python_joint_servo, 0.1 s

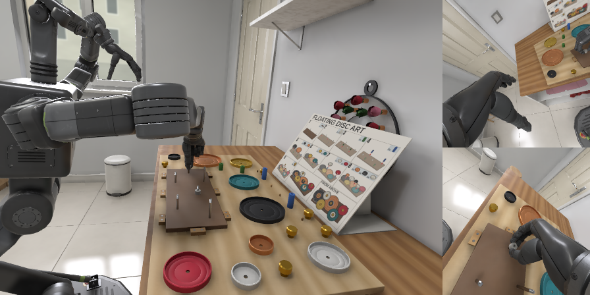R joints 114 49 -110 114 100 -44 -5, 452 -105 60, 1 -2 -100, 41 91 -1, 9, tips 15 34 124, 24 59 125, 7 58 126, -10 43 56, -22 42 51. L joints 148 65 -73 125 -67 110 -115, 281 249 348, 0 0 -100, -100 0 0, 96, tips 15 12 123, 21 -106 124, 4 -106 125, -13 -107 122, -28 -104 102. Torso joints 220. Base. Camera 158 -883 372, 46 84 -27, 89 -46 7
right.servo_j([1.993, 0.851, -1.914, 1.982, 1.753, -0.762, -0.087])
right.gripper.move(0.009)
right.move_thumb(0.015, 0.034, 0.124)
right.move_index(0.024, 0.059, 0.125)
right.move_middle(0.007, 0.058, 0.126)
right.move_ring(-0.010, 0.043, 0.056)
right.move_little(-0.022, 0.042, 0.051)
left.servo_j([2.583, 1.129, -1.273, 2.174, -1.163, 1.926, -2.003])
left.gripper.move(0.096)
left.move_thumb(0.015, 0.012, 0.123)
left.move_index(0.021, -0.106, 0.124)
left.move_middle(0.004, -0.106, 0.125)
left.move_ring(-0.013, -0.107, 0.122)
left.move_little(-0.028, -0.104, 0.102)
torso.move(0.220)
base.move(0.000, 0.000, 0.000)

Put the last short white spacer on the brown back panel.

right.servo_j([1.979, 0.849, -1.919, 1.980, 1.739, -0.751, -0.084])
right.gripper.move(0.000)
right.move_thumb(0.015, 0.044, 0.121)
right.move_index(0.023, 0.055, 0.123)
right.move_middle(0.006, 0.052, 0.123)
right.move_ring(-0.010, 0.042, 0.056)
right.move_little(-0.021, 0.041, 0.051)
